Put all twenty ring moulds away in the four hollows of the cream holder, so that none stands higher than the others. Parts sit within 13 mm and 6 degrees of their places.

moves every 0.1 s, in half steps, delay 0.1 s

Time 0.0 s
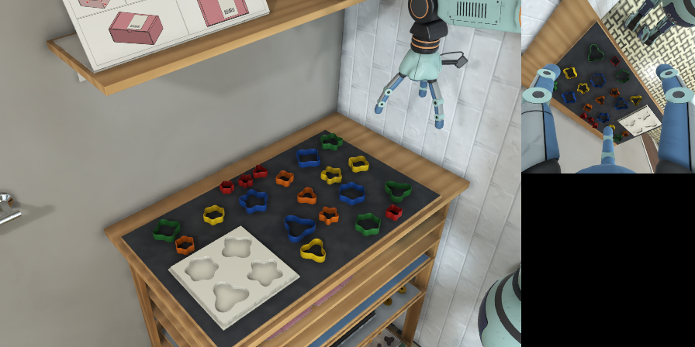C538 R583659511500600500451500413142t500418647i571541647m429541647e627586437

hold
B501501499
B502505496
B504510492
B506515487
B508519483
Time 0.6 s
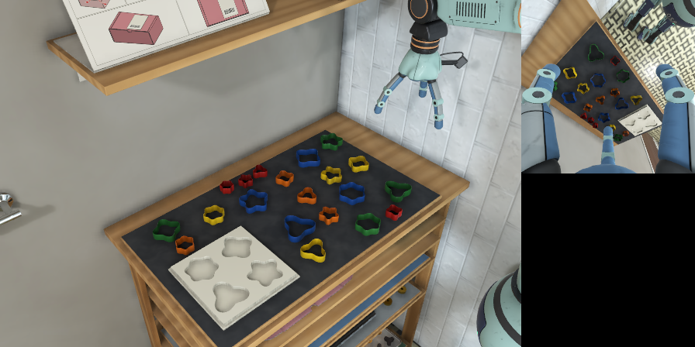C538 R583659511500600500450500413142t500418647i571541647m429541647e625586436

B510523480
B512526478
B513529475
B514532472
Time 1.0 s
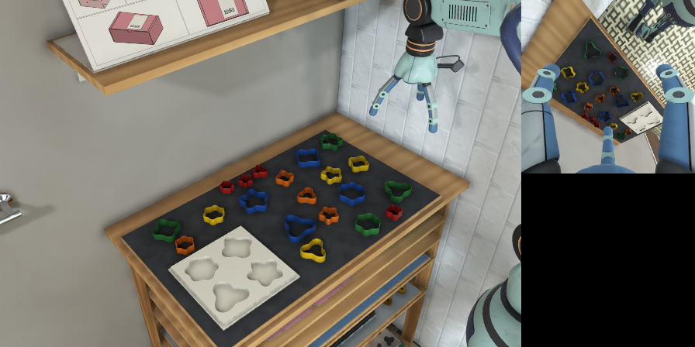C538 R579659507500600500445500416142t500418647i571541647m429541647e617586430

B515535470
B516536469
B516537468
B516537467
